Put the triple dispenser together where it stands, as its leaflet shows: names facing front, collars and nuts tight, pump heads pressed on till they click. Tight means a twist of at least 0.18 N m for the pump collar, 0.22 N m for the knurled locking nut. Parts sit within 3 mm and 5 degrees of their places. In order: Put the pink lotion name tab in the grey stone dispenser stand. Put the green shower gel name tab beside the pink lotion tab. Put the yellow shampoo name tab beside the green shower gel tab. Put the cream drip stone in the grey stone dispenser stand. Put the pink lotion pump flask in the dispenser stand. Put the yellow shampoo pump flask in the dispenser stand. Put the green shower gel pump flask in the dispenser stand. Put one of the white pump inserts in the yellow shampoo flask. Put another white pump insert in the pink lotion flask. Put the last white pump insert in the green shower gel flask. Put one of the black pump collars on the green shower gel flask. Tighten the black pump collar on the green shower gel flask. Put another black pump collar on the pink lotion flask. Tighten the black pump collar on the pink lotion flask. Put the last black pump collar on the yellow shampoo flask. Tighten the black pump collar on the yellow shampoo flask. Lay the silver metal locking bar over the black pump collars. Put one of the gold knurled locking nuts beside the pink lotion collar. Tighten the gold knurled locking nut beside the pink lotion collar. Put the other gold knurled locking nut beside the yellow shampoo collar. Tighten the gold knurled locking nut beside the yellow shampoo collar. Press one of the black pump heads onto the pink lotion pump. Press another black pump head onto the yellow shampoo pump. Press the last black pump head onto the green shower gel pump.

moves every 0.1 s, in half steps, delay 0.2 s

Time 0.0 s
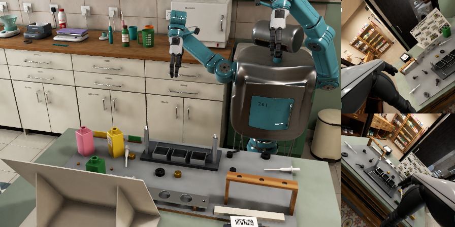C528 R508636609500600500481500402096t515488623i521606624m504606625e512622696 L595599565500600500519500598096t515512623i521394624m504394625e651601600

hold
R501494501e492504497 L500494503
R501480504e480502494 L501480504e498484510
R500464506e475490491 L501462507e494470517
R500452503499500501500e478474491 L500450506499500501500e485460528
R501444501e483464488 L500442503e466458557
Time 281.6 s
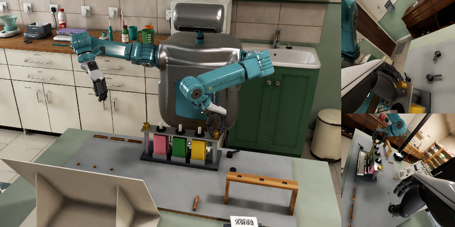C528 R431646565500600500551500414032t515523624i524570625m506570625e401621650 L542669531499600501416500445019t516470624i524436625m506436625e580611551

L502502500500472500500t500502500i500498500m500498500e502498500
L502500500500444500500t500502500i500497500m500497500
L502500500498416500500t500504500i500497500m500496500
L502500500500396500500e539508492
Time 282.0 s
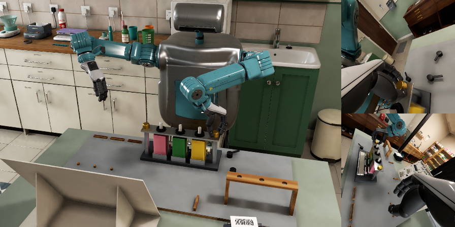C528 R431646565500600500551500414032t515523624i524570625m506570625e401621650 L542669531499600501425500434023t516472624i524434625m506434625e580611551

L502500500500388500500i500499500m500498500
L500500500500386500500i500499500
L500500502500386502500t499501500e601512499
L502500501500386502500e617526505
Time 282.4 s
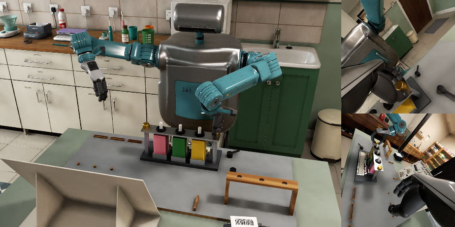C528 R431646565500600500551500414032t515523624i524570625m506570625e401621650 L542669531499600499491499400030t516475624i524431625m506431625e592613549

L502498501500386502500
L502498501500386500500i500499500
L500498502498386500500e595476542
Re501494504 L500500502499388502500e580462548
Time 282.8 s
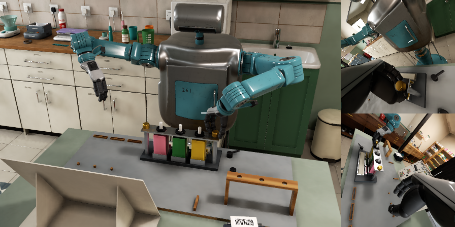C528 R431646565500600500551500414032t515523624i524570625m506570625e401621650 L542669531500600499569499428031t515476624i524430625m506430625e616615553

L500500502499396502500
L499498502499404502500e528432546
L499500502499418502500
L499498502500434502500e479418538
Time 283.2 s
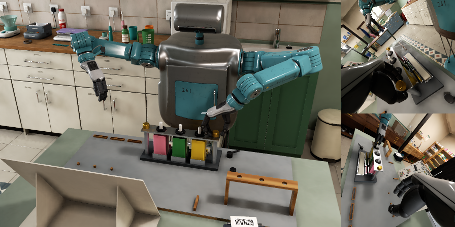C528 R432646565500600500551500414032t515523624i524570625m506570625e401620650 L542669531502600499600498500031t515476624i524430625m506430625e628604562

L499500502500444500500
L500500500500448500500e451424535
L500500500500448500500e463452524
L500500500500444500500e476474512
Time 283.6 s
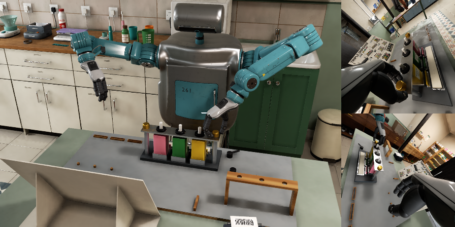C528 R431646565500600500551500414032t515523624i524570625m506570625e401620650 L542669531501600499588499547031t515476624i524430625m506430625e620587570

L500498500500440500500e485494498
L498498500500440500500e492512485
L498500499500432500500e486526470
L500500498500410500500e470536456
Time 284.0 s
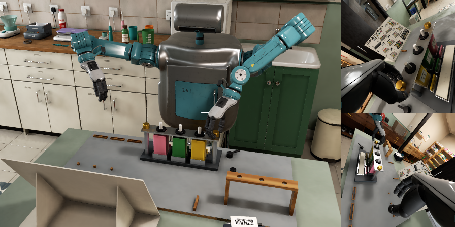C528 R431646565500600500551500414032t515523624i524570625m506570625e401620650 L542669531502600500562499579031t515476624i524430625m506430625e617585570

L500498498498392500500e437524456
L498500500498386500500
L498502500500386500500
L498502500501386498500e391494495
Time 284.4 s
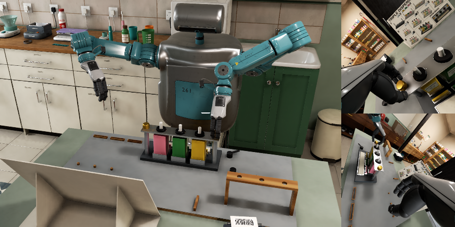C528 R432646565500600500551500414032t515523624i524570625m506570625e401620650 L542669531501600501497499600031t515476624i524430625m506430625e605589562

L500500500501392498500e407508493
L498500500500410498500e440528482
L498502500500436500500
L500502502500468500500
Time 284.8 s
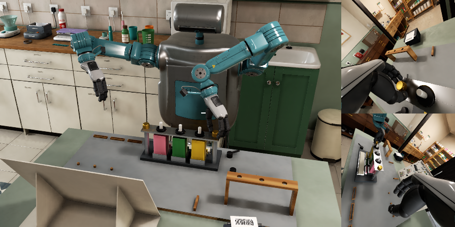C528 R431646565500600500551500414032t515523624i524570625m506570625e401620650 L542668531500600501426499567031t515476624i524430625m506430625e587592560

hold
L500500500
L500500498500500500500
hold
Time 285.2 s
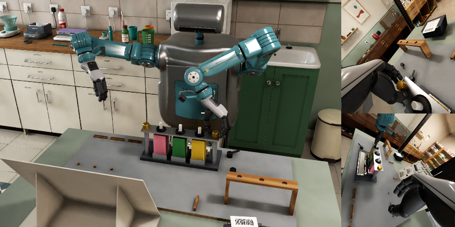C528 R431646565500600500551500414032t515523624i524570625m506570625e401620650 L542669531500600501413500550031t515476624i524430625m506430625e584593559

Lt500496500i500503500m500504500
L500500500500502500500t500490500i500509500m500509500
Lt500498500i499500500m500501500
Lt501493498i499502499m500502499
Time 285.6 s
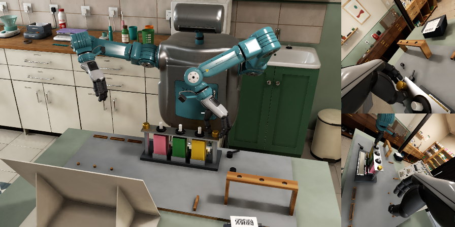C528 R431646565500600500551500414032t515523624i524570625m506570625e401620650 L542669531500600501413500550027t515474624i524431625m506433625e584593559

L500500500500512500500t501487496i499504499m500505498
L500500500500538500500t502482494i499508498m500508497
L502500500500564500500t501484495
L502500500500590500500i499507498m500507497
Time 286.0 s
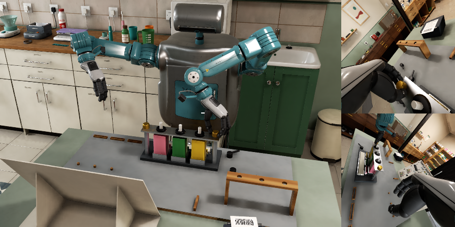C528 R431646565500600500551500414032t515523624i524570625m506570625e401620650 L541669531500600501418500557020t516470624i523435625m506435625e587592559

L502500500500608500500e591494508
L502500500500614502500t500484495
L502500500502614501500
L500500500500614500500e613534514
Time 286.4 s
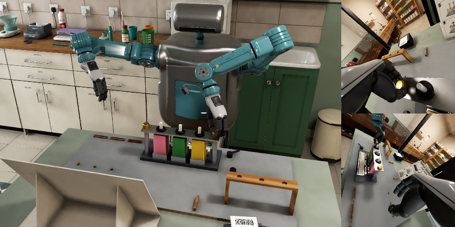C528 R431646565500600500551500414032t515523624i524570625m506570625e401620650 L542669531501600501472500596019t516469624i523435625m506436624e605592560

L500500500500610500500
L500500500500600502500
L500500500500590502500e559534512
L500500500500584500500
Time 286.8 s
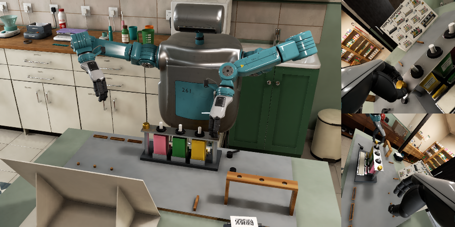C528 R431646565500600500551500414032t515523624i524570625m506570625e401620650 L542669531502600500551499586018t517469624i523435625m506436624e626601563

L498500500500580500500e531558490
L500500500500578502500t499485495e521584478
Re500500500 L500500500500584500500e507594471
L500500500500592500500e483590465
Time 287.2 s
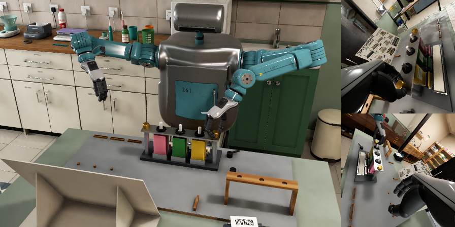C528 R431646565500600500551500414032t515523624i524570625m506570625e401620650 L542669531501600499591499541018t516469624i523435625m506436624e632612562

L500500500500598500500
L500500500500606500500
L498500500500612500500
L498500500500614500500
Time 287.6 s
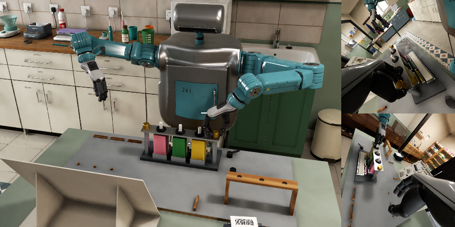C528 R431646565500600500551500414032t515523624i524570625m506570625e401620650 L542669531500600499596499473018t516469623i523435625m506436624e625626554

L498500500500616500500e395500469
L499500502500616498500
L499500502498614499500e393480486
L499500502498614499500e402458498
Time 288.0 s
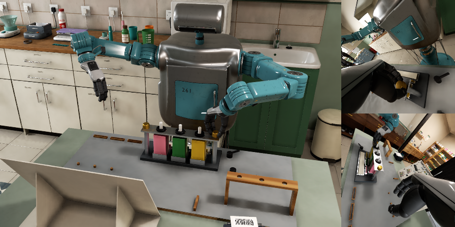C528 R431646565500600500551500414032t515523624i524570625m506570625e401620650 L542669530498600500544501410018t516469624i523435625m506436624e604628547

L499500502498616499500e409438509
L499500502497616497500e423426520
L500500502497608497500t498484495m500505498e440430524
L502500501498590499500e461452516
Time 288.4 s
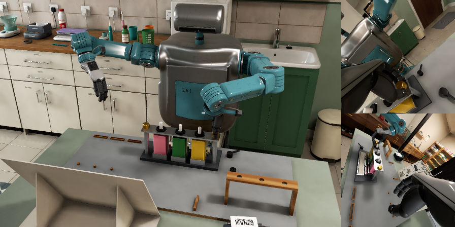C528 R431646565500600500551500414032t515523624i524570625m506570625e401620650 L542669531497600501461500408018t516469624i523436624m506437624e585617548

L502500500498564499500
L502498500498534499500
hold
hold
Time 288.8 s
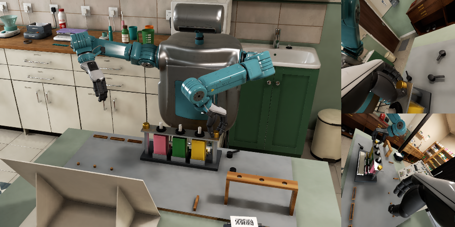C528 R431646565500600500551500414032t515523624i524570625m506570625e401620650 L541669531498600502417500444018t516469624i523435624m506437624e580611551

Lt498487496i500506499m500505499
L502500501498502499500t499495499i500502500m500502500
Lt500501500i499500500m500500499
L502500500498496499500t500501500i499499500m500499500
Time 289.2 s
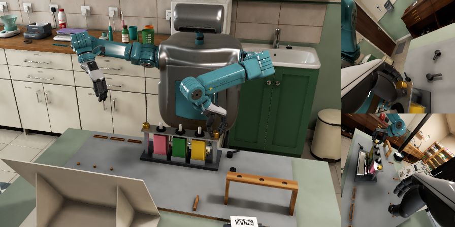C528 R431646565500600500551500414032t515523624i524570625m506570625e401620650 L541669531498600502416500446019t516469624i524435625m506436625e580611551

L502500500498472499500t500501500i500498500m500498500
L502500500498442499500t500501500i500497500m500497500e509508496
L501500498500414500500t500502500m500497500e524508496
L503500497500396500500i500499500
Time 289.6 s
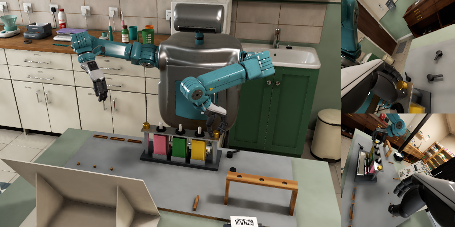C528 R431646565500600500551500414032t515523624i524570625m506570625e401620650 L541669531499600501424500435023t516472624i523433625m507435625e581612550

L504500499500388500500t500502500e558500493
L502500500500386500500t499502500m500498500
L500500500500386500500t499502500i500499500e599514499
L502500500500386500500t499502500e616534503
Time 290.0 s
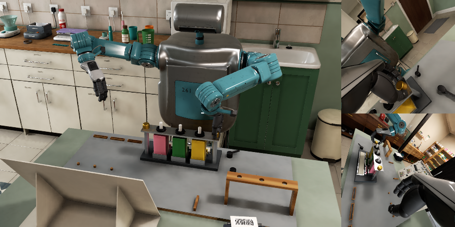C528 R431646565500600500551500414032t515523624i524570625m506570625e401620650 L542669531499600500491500400027t516474624i523432625m507432624e593612549

L504500499498386500500i500498500
L502500500498386500500m500499500
Re500500500 L499498502499386502500m500499500e595472542
L501500504499388502500m500499500
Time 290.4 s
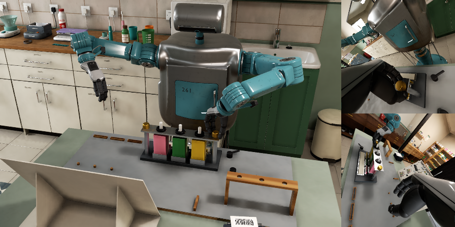C528 R431646565500600500551500414032t515523624i524570625m506570625e401620650 L542669530501600499569498428031t515476624i523430625m507431624e616616552

L500498502499396502500m500500501e556448548
L500498502499404502500
L499498502499416502500
L499498502500432502500e481418538
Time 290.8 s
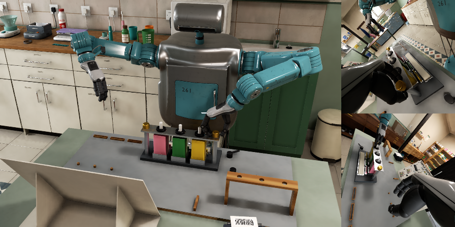C528 R432646565500600500551500414032t515523624i524570625m506570625e401620650 L542669531501600499600499500032t515476624i523430625m507430625e628605562

L499500502500442500500
L500500500500446500500e447420536
L500500502500446500500e459448525
L500500502500442500500e473476509
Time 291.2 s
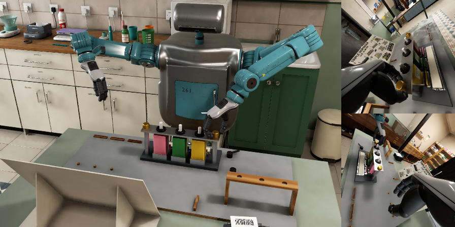C528 R431646565500600500551500414032t515523624i524570625m506570625e401620650 L542669531501600499588499548032t515476624i523430625m507430625e620587570

L500500500500440500500e486500493
L498500499500438500500e491516482
L498500499500426500500e483528467
L498500499500406500500e465538453
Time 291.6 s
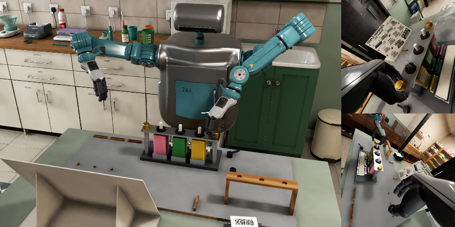C528 R431646565500600500551500414032t515523624i524570625m506570625e401620650 L542669531502600500560499580032t515476624i523430625m507430625e617586570

L500498498500392500500e429522458
L500500498500386500500
L498500500500384498500
L499502502500384498500e393500492
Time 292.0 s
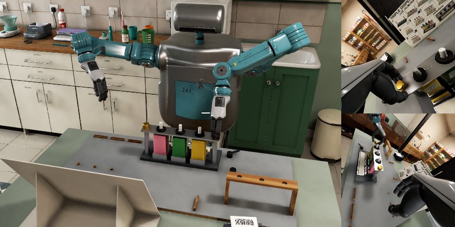C528 R431646565500600500551500414032t515523624i524570625m506570625e401620650 L542669531501600501493499600032t515476624i523430625m507430625e604590562

L498502500500396498500e416516488
L498500500500414500500
L500500500500442500500e468522488
L500500500500474500500
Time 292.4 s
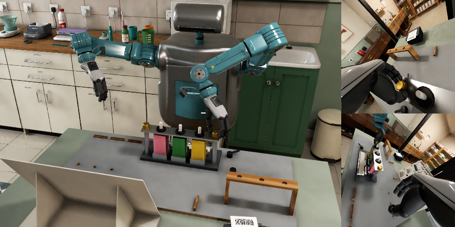C528 R431646565500600500551500414032t515523624i524570625m506570625e401620650 L542669531500600501424499564032t515476624i523430625m507430625e586592559

hold
hold
Lt500498501i500502501m500503500
L500500500500502500500t500493501i500507501m500505500
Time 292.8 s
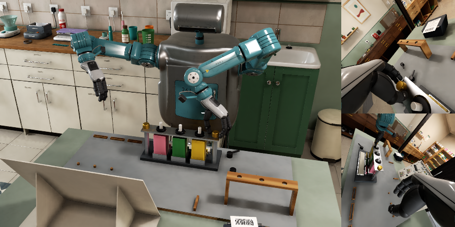C528 R431646565500600500551500414032t515523624i524570625m506570625e401620650 L542669531500600501413499549032t515476624i523430625m507430625e585594558

Lt500490500i500510500m500505500
L500500500500506500500t500494500m500506500
L500500500500528500500t500499499i500502499m500506499
L500502500500556500500t500494498i500504499m500502499
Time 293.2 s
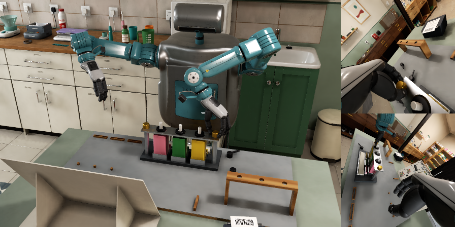C528 R431646565500600500551500414032t515523624i524570625m506570625e401620650 L542669531500600501414499551020t515471625i524436626m507435626e585594558

L500502502500586500500t500487496i499507498m500503498
L500500502500604500500t500484496i499508498m500504498e583492508
L500500500500612500500t500484495i499509497m500506497
L502500500502614500500t501483495i498510497m499507497e610516511
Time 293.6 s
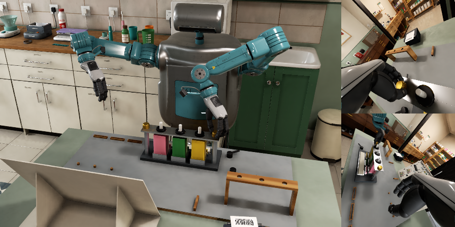C528 R431646565500600500551500414032t515523624i524570625m506570625e401620650 L542669531501600501456500590018t516470624i524437626m507436625e597592559

L502500500502614501500t501481494i498511497m499508497
L502500501500610502500e607540516
L502500501500600500500
L502500500500590500500i498511496
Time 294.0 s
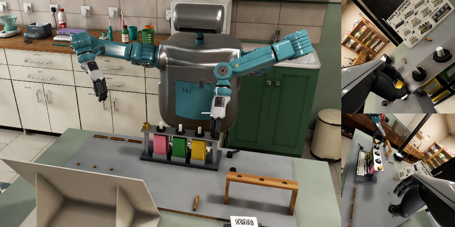C528 R431646565500600500551500414032t515523624i524570625m506570625e401620650 L542669531502600500538499592017t516469624i524437626m506437625e620598562

L500500500500584502500
L500500500500580502500
L500500498500580500500e523570484
L500500498500582500500e511594470
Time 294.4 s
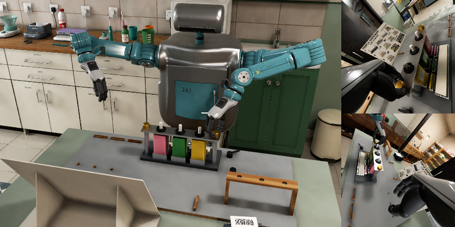C528 R431646565500600500551500414032t515523624i524570625m506570625e401620650 L542669531501600499586500551017t515469624i524437626m506436625e631606563

L500500498500588500500e492596467
L500500498500594500500e466574463
L500500500502604500500
L500500500501612498500
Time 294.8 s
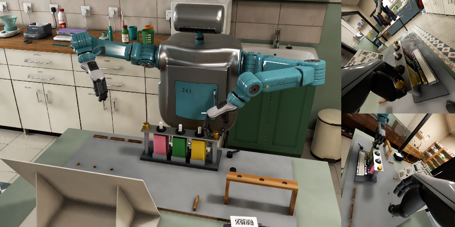C528 R431646565500600500551500414032t515523624i524570625m506570625e401620650 L542669531500600498599500490017t516469624i524437626m506437625e630624557

L500500498500616498500
L500500500500616500500e396502467
L498500500500614500500e392488474
L498500500500614498500
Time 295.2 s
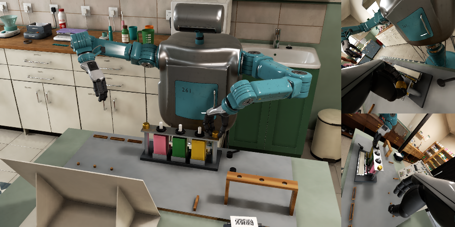C528 R431646565500600500551500414032t515523624i524570625m506570625e401620650 L542669531499600499559500419017t516469624i524437626m506437625e611629549

L498500500499616496500e395476494
L498500500497616497500e406446505
L499500502498614499500e417424515
L498500500500612498500e429426522
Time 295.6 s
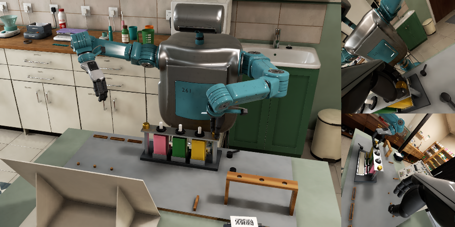C528 R431646565500600500551500414032t515523624i524570625m506570625e401620650 L542669531498600500478500402017t516469624i524437625m506437625e590623547

L500500500499596496500t499481494m501506498e456446522
L500500502497574497500
L500500500498544499500
hold
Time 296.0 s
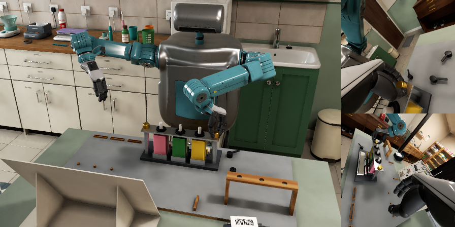C528 R431646565500600500551500414032t515523624i524570625m506570625e401620650 L542669531498600501421499439017t516469625i524437625m507437625e581612550

hold
Lt498487496i498509498m500504498
Lt499490497i499506498m500503498
L500500500500502498500t500497499i500502499m500501499
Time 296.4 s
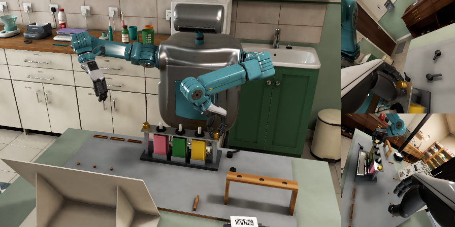C528 R431646565500600500551500414032t515523624i524570625m506570625e401620650 L542669531498600501417499445018t515469624i524437626m507436625e580612550

Lt501500500i500499500m500500501e495492503
Lt501501500i500499500m500499500
L500500500500496500500t500501500i500498500m500499500
L502500500500472500500t500502500i500498500m500498500
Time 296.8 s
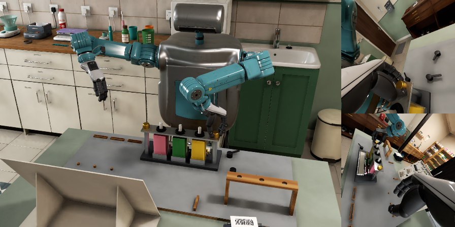C528 R431646565500600500551500414032t515523624i524570625m506570625e401620650 L542669531499600501416500445021t516471625i524435626m507435626e580611551

L502500500500444500500t500506500i500495500m500494500
L502500500500418500500t499506500e526510495
L502500500498398500500t499503500i499497500m500497500
L502500500500390500500e558504493
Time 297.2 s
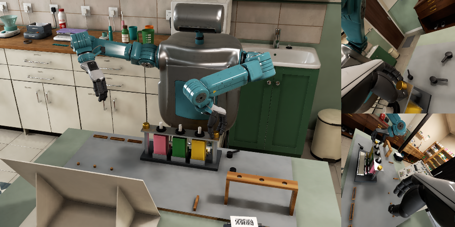C528 R431646565500600500551500414032t515523624i524570625m506570625e401620650 L542669531499600500442500418031t516476625i525431626m507430625e582613550

L502500500500388502500
L500500502500388502500
L500500502500388500500e611526505
L500500500500390500500
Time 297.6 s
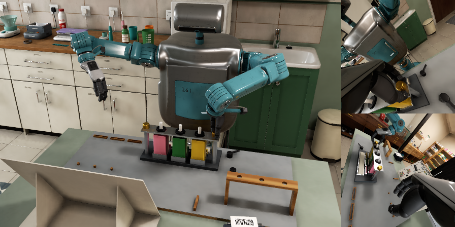C528 R431646565500600500551500414032t515523624i524570625m506570625e401620650 L542669531499600499521499402032t515477625i524430626m507429625e598613549

L502500500500388502500
L500500502499388502500
L500500502499390502500e582466545
L500500502499396502500
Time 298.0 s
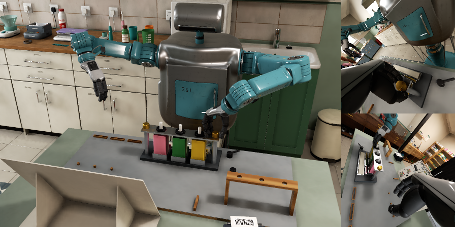C528 R431646565500600500551500414032t515523624i524570625m506570625e401620650 L542669531501600499587498450032t515477625i524430626m507429625e620615554

L500500502500404502500e534438545
L500500502500416502500
L499500502500430500500
L498500500500438500500
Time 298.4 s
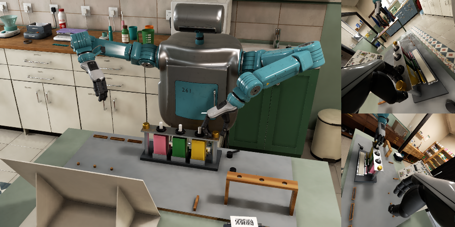C528 R431646565500600500551500414032t515523624i524570625m506570625e401620650 L542669531501600499598499520032t515477625i524430626m507429625e628602564

L498500500500440500500
L500500502500442500500e448432532
L500500502500444500500e467466517
L500502500500444500500e481492499
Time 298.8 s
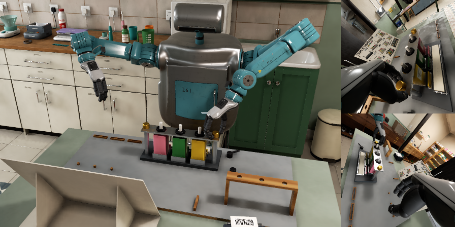C528 R431646565500600500551500414032t515523624i524570625m506570625e401620650 L542669531502600499580499560032t515477625i524430626m507429625e619585571

L500500498500444500500e488506486
L500500498500428500500e480522472
L498502499500406500500e464532458
L498500499498392500500e440536451
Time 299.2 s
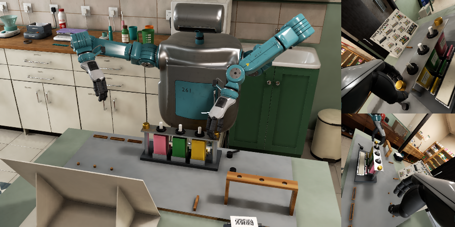C528 R431646565500600500551500414032t515523624i524570625m506570625e401620650 L542669531502600500546499589032t515477625i524430626m507429625e615586569

L500500498500388500500
L500500500500386500500
L499500502500386498500
L498502500501388498500
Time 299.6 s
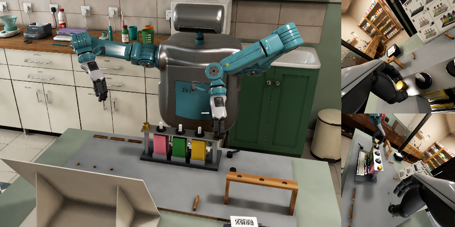C528 R431646565500600500551500414032t515523624i524570625m506570625e401620650 L542669531500600501466499594032t515477625i524430626m507429625e599590561

L498502500502388500500e427534480
L498500500500388500500
L500502500500390500500e442528490
L500502500500402500500
